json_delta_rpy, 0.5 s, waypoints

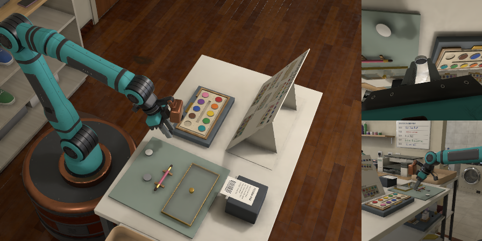R 485 209 81, 38 28 -88, -63 77 -2, 28. Camera 1304 -408 1328, -51 41 -76, 63 78 0

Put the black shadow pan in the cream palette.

{"arm": {"position": {"x": -16.3, "y": 101.9, "z": -13.2}, "rotation": {"roll": -0.5, "pitch": 2.5, "yaw": 14.4}, "grip": 0.19}}
